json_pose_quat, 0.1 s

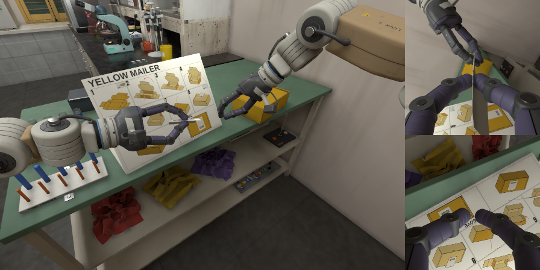R 577 -94 174, 20 58 -79, -33 80 50, 4, tips 0 -10 146, 0 10 146. L 490 24 216, 48 -86 -16, -44 -7 -90, 0, tips 0 8 146, 0 -6 147. Base. Head -3 38. Camera 121 -4 462, 78 -4 -62, -5 -100 0
{"right": {"position": [0.577, -0.094, 0.174], "rotation": [0.147, -0.132, 0.937, 0.288], "gripper": 0.004, "thumb": [0.000, -0.010, 0.146], "index": [0.000, 0.010, 0.146]}, "left": {"position": [0.490, 0.024, 0.216], "rotation": [0.024, -0.343, 0.681, -0.646], "gripper": 0.000, "thumb": [0.000, 0.008, 0.146], "index": [0.000, -0.006, 0.147]}, "base": [0.000, 0.000, 0.000], "head": [-0.052, 0.665]}

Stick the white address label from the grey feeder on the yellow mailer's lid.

{"right": {"rotation": [0.148, -0.132, 0.937, 0.288], "gripper": 0.005, "index": [0.000, 0.011, 0.147]}, "left": {"thumb": [0.000, 0.005, 0.145], "index": [0.000, -0.001, 0.145]}, "base": [0.027, -0.062, 0.049], "head": [-0.049, 0.664]}
